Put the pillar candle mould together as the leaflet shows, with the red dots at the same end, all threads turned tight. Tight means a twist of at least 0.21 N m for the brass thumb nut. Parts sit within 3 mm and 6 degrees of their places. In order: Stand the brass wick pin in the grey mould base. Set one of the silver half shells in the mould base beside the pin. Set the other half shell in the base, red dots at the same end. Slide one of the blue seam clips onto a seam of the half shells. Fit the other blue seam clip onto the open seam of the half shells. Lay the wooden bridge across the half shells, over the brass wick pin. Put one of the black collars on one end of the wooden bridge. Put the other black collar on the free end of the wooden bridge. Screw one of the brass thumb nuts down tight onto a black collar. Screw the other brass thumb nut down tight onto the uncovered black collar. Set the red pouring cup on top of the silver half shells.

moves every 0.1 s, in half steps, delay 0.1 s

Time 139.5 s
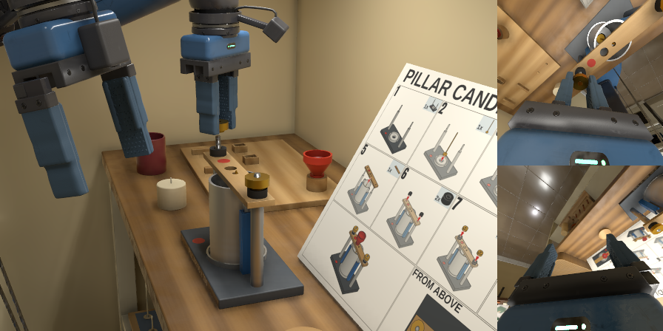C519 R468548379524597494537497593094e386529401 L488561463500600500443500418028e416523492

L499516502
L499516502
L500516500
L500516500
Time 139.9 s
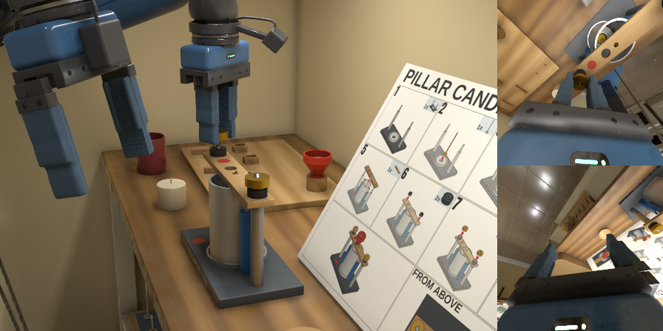C519 R468548379524597494537497593094e386529401 L488565463500600500443500418028e415523492

L500510500
hold
hold
hold
L500506500500550500500
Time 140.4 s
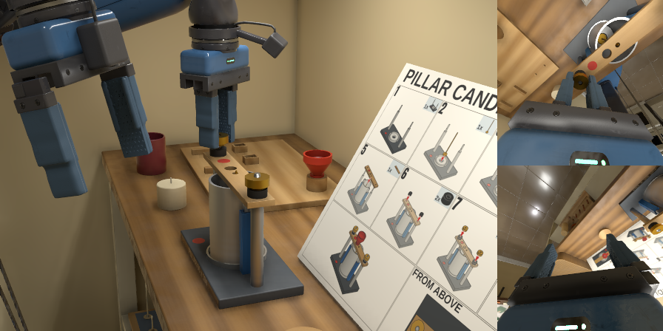C519 R468548379524597494537497593094e386529401 L487566463500600500443500418027e415523492

L502506501500600500500
L503506499500618500500
L501506498500620500500
L501506498500620500500
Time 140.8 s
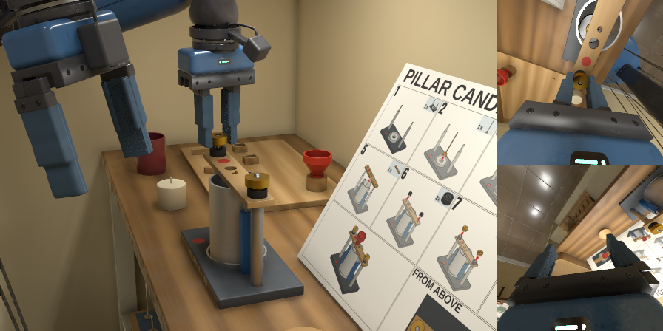C519 R468548379524597494537497593094e386529401 L488566463500600500407500463027e415523492

L501506498500620500500
L501506498500620500500
L499506497500622500500
L499506497500622500500
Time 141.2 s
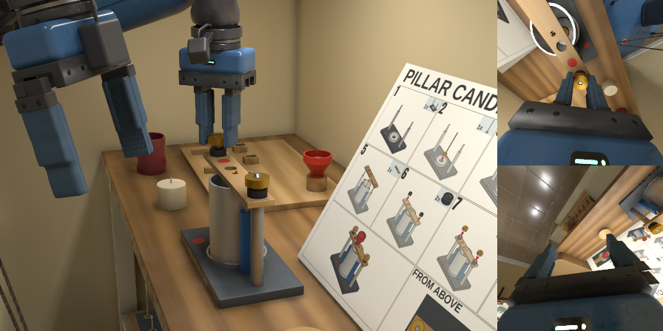C519 R468548379524597494537497593094e386529401 L488566463500600500413500549027e415523492

L499506497500620500500
L499504497500620500500
L498504496500620500500
L498504496500622500500
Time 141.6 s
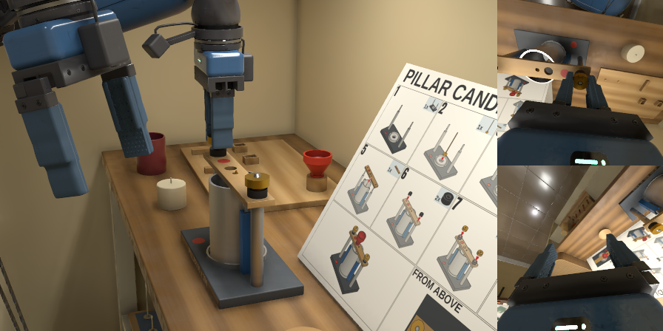C519 R468548379524597494537497593094e386529401 L488566463500600500484500599027e416523492

L497504498500622500500
L497504498500620500500
L497504498500620500500
L496504500499622502500
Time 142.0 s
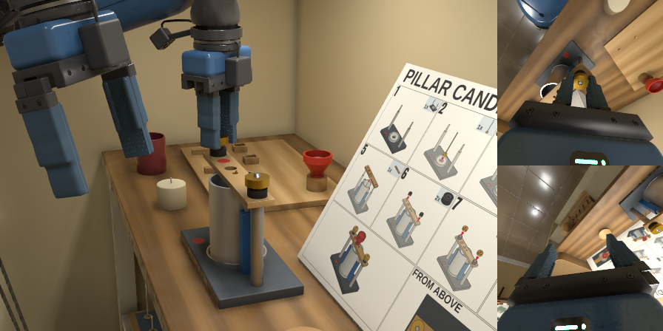C519 R468548379524597494537497593094e386529401 L488566462500600501567500574027e415523492

L496504500499622502500
L497504501500620500500
L497504501500620500500
L497504501500620500500
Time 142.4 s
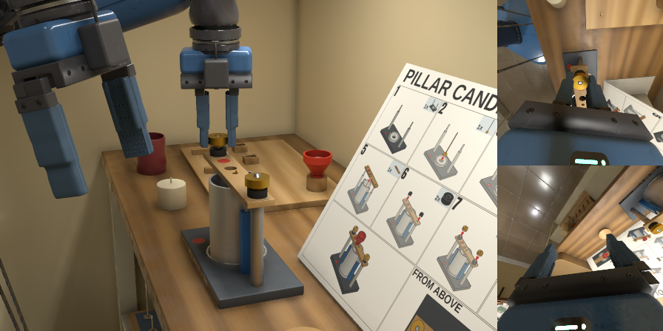C519 R468548379524597494537497593094e386529401 L488566462500600500600500493027e415523492

L497504501500620500500
L499504502500620500500
L499504502502622501513
L499504502500620500500
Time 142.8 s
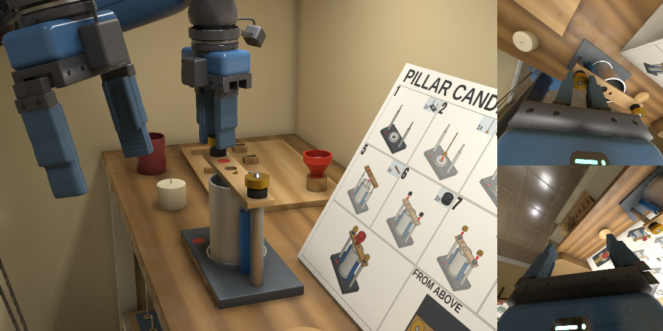C519 R468548379524597494537497593094e386529401 L487566462500600500557500418027e415523492

L499504502500604500500
L500504500500522500500
L501500498500432500500
L500498500500390500500
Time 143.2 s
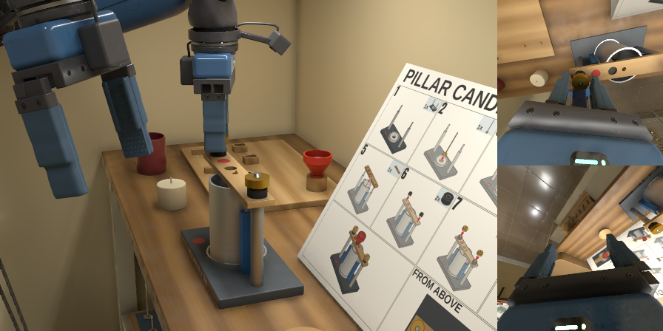C519 R468548379524597494537497593094e386529401 L487567463500600500501500400040e414523492

L500498500500382500500
L500500500500380500500
L501500498500380500500
L501500498500382500500
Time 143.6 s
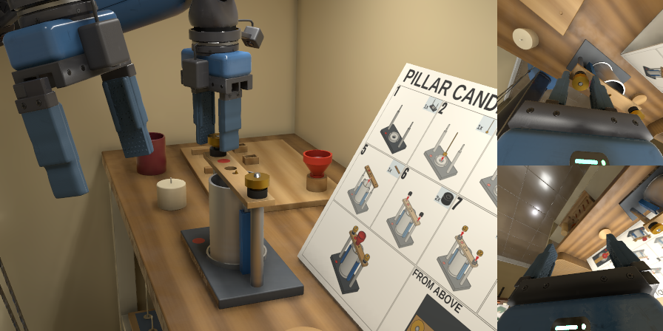C519 R468548379524597494537497593094e386529401 L487567463500600500577500436040e415523492

L500498500500382500500
L500500500500380500500
L500500500500380500500
L500500500500382500500
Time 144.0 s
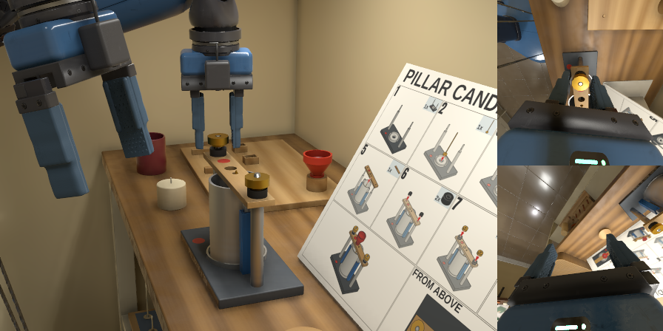C519 R468548379524597494537497593094e386529401 L488567462500600500598500520040e415523492

L500500500500382500500
L500500500500380500500
L499498502500380500500
L499498502500382500500
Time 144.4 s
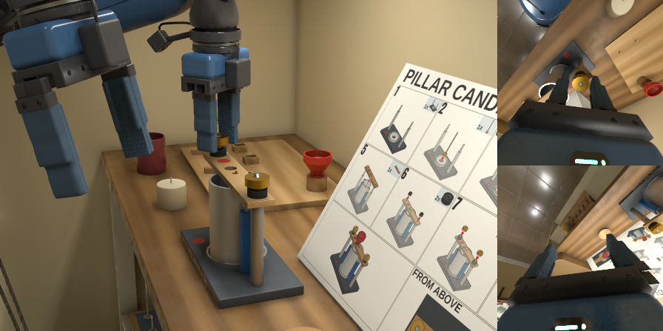C519 R468548379524597494537497593094e386529401 L488567462500600500545500589040e415523492

L500500500500382500500
L500500500500382500500
L500500500498382499500
L499500502498380499500
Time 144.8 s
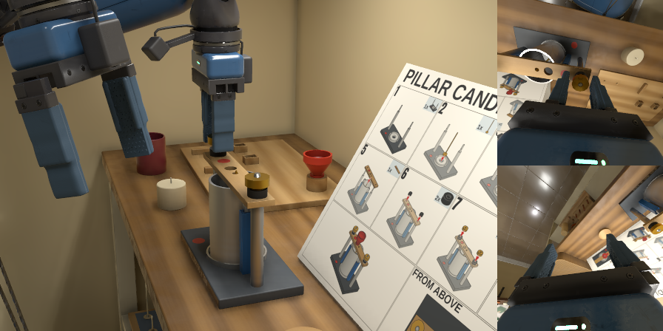C519 R468548379524597494537497593094e386529401 L488567462500600500469499595040e415523492

L499500502500380500500
L500500500500382500500
L500500500500382500500
L498500499500382500500
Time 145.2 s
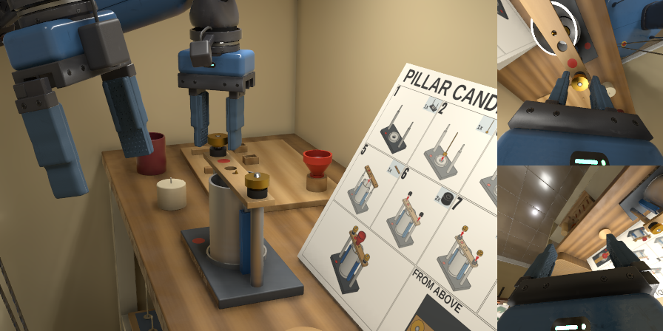C519 R468548379524597494537497593094e386529401 L488567463500600500403500524040e415523492

L500498500500380500481
L500498500500380500500
L500500500500398500500
L500500500500482500500
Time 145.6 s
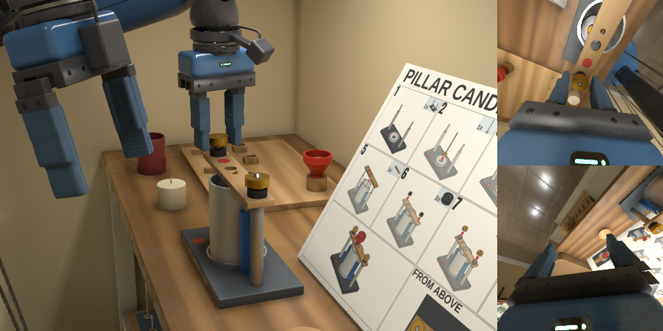C519 R468548379524597494537497593094e386529401 L488567463500600500421500439040e415523492

L500500500500570500500
L500500500500610500500
L498500499500618500500
L498500499500618500500
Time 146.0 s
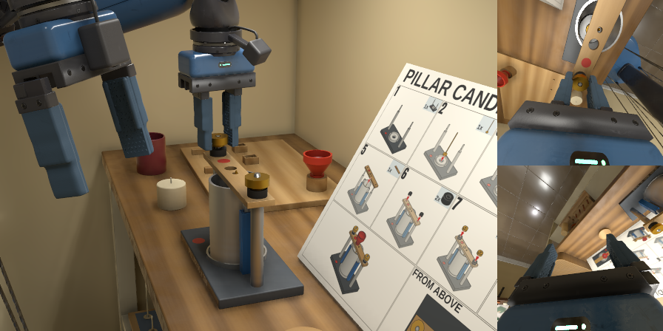C519 R468548379524597494537497593094e386529401 L488567463500600500407500463029e415523492

L498500499500620500500
L498500499500620500500
L498500499500618500500
L498500499500618500500
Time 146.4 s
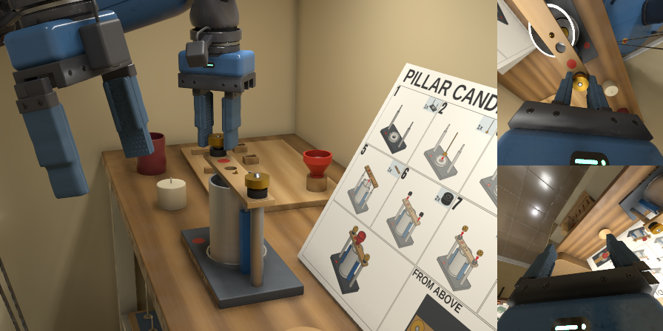C519 R468548379524597494537497593094e386529401 L488567463500600500413500550029e415523492

L498500499500620500500
L498500499500620500490
L498500499500620500500
L498500499500618500500
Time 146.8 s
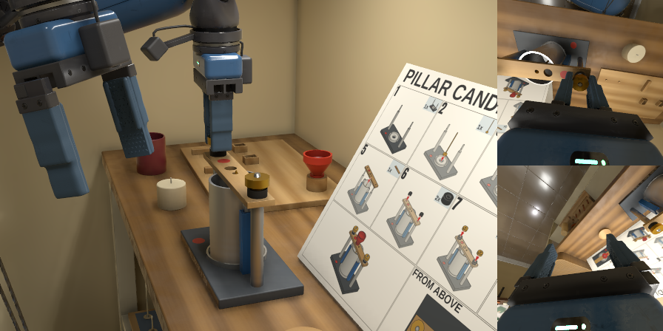C519 R468548379524597494537497593094e386529401 L488567463500600500485500599029e415523492

L498500499500618500500
L498500499500620500500
L498500499500620500500
L498500499500618500500
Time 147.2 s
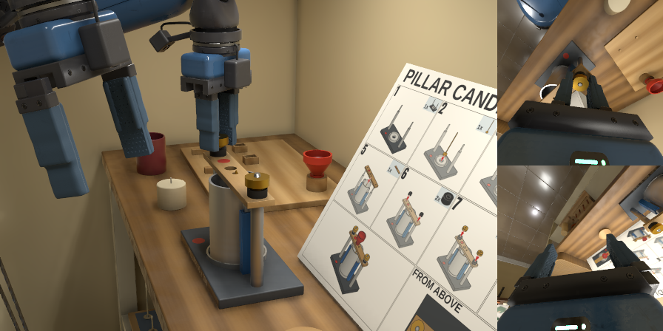C519 R468548379524597494537497593094e386529401 L488567463500600500568500573029e415523492

L498500499500618500500
L498500499500620500500
L500500500500620500500
L500500500500618500500
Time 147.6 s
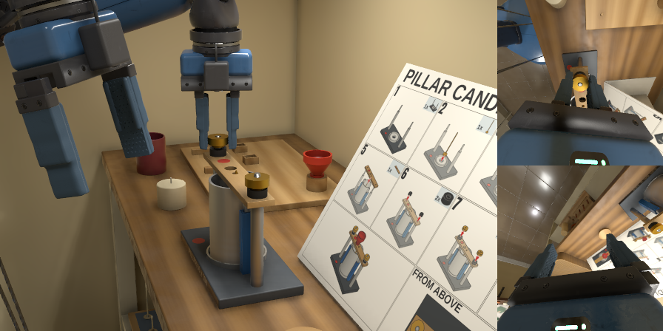C519 R468548379524597494537497593094e386529401 L488567463500600500600500492029e415523492

L500500500500618500500
L500500500500620500500
L500500500500620500511
L500500500500618500500
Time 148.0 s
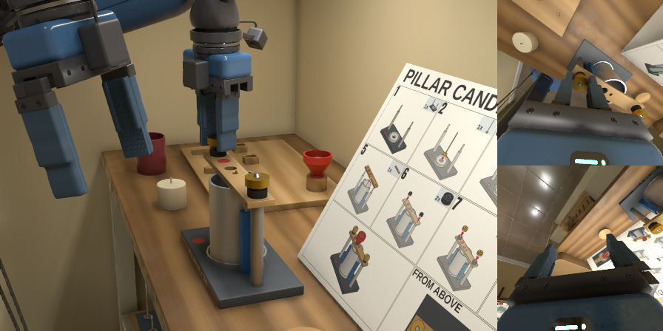C519 R468548379524597494537497593094e386529401 L488567463500600500556500417029e415523492

L500500500500610500500
L500500500500570500500
hold
L500498500500504500500
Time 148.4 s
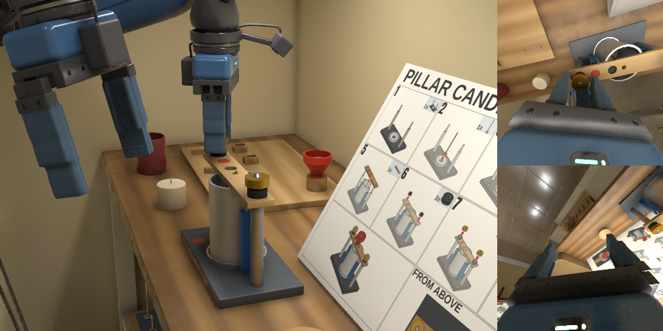C519 R468548379524597494537497593094e386529401 L488567463500600500485500401040e415523492

hold
hold
hold
L498500499500450500500
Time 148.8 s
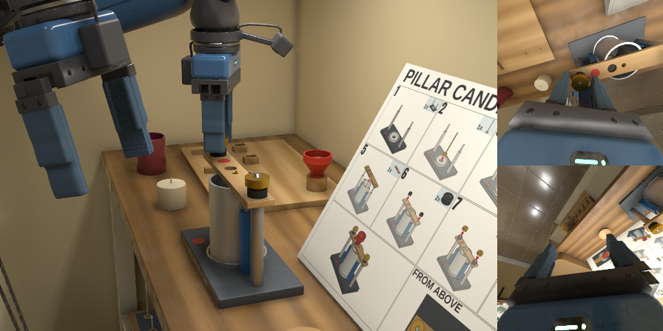C519 R468548379524597494537497593094e386529401 L488567463500600500484500401040e415523492

L498500499500400500500
L500500500500382500500
L500500500500382500500
L500500500500382500500
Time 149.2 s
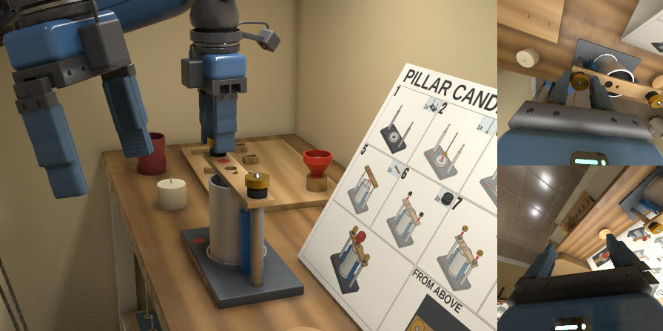C519 R468548379524597494537497593094e386529401 L488567462500600500551500414040e415523492

L499500502500380500500
L499500502500380500500
L500500500500382500500
L500498500500382500500
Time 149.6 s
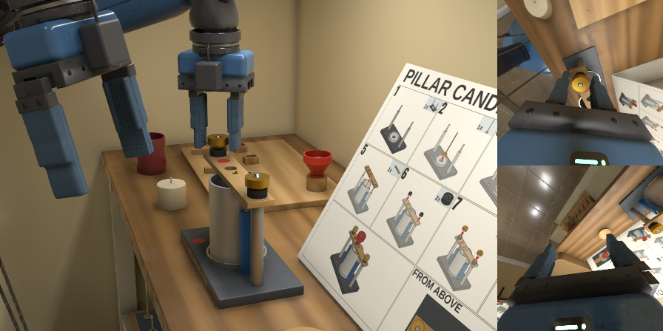C519 R468548379524597494537497593094e386529401 L488567463500600500599500487040e415523492

L500498500502380501500
L500500500502380501500
L500500500500382500500
L500500500500382500500
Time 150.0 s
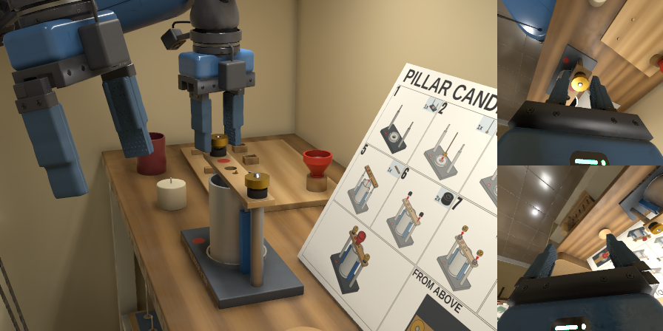C519 R468548379524597494537497593094e386529401 L488567463500600501572500569040e415523492

L500500500500380500500
L498498499500380500500
L498498499500382500500
L500500500500382500500
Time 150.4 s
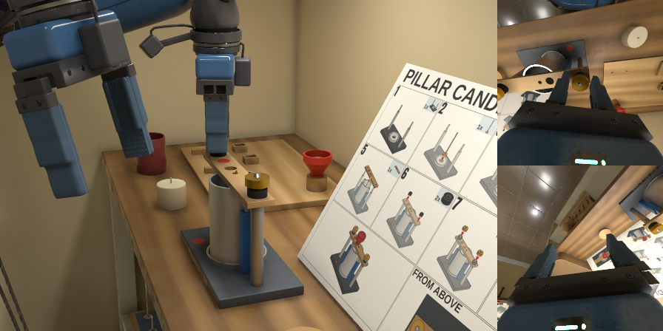C519 R468548379524597494537497593094e386529401 L488567463500600500490500600040e415523492

L500500500500382500500
L500500500500380500500
L500500500500380500500
L500500500500382500500
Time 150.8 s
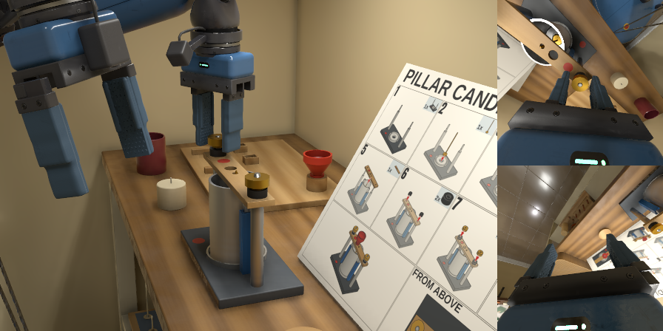C519 R468548379524597494537497593094e386529401 L488567462499600500416500554040e415523492

L500500500501382498500
L500500500501380498500
L500498500500380500481
L500498500500382500500
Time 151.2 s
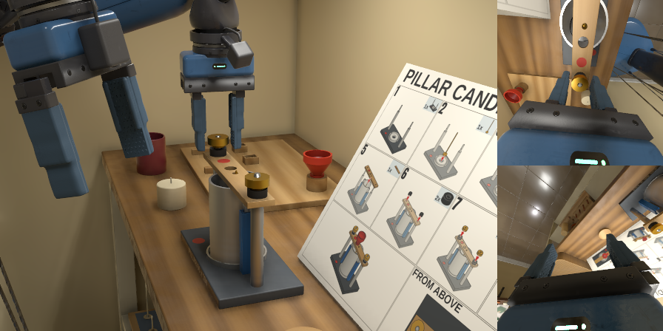C519 R468548379524597494537497593094e386529401 L488567462500600500405500468040e415523492

L500500500500398500500
L497500501500480500500
L499500502500570500500
L500500500500612500500
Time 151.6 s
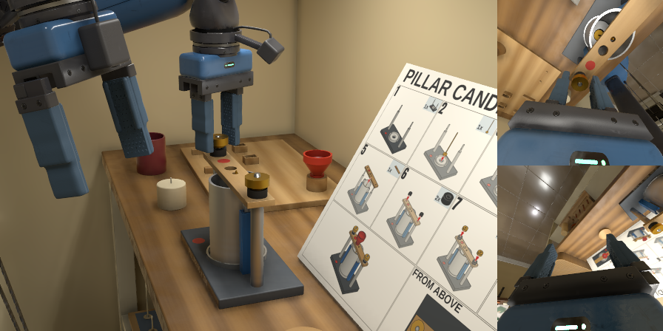C519 R468548379524597494537497593094e386529401 L488567463500600500424500435040e415523492

L500500500500618500500
L500500500500618500500
L500500500500618500500
L498498499500618500500
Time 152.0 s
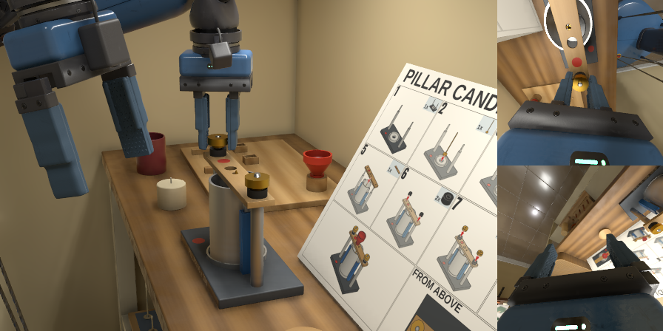C519 R468548379524597494537497593094e386529401 L488567463500600500402500518029e415523492

L498500499500620500500
L498500499499620502500
L498500499500618500500
L498500499500618500500
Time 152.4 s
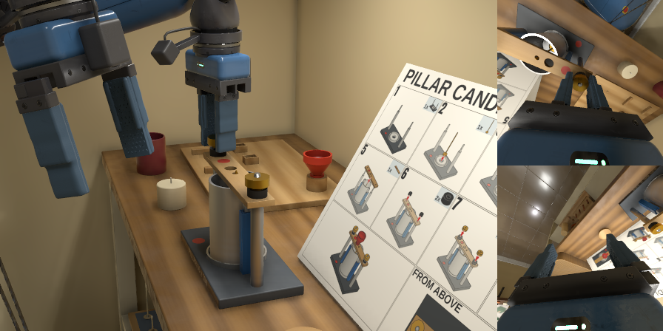C519 R468548379524597494537497593094e386529401 L488568463500600500453500588029e415523492

L498500499500620500500
L498500499500620500500
L498500499500620500500
L498500499500618500500
